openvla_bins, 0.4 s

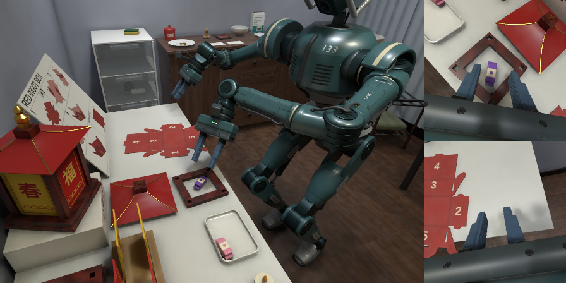R -146 -189 1088, -60 78 19, -40 -50 76, 27. L -23 53 748, -37 93 -5, -85 -31 43, 44. Base. Camera 534, 2 -83 -55

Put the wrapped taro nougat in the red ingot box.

128 128 128 128 128 128 62 128 134 128 128 126 127 103 128 128 128
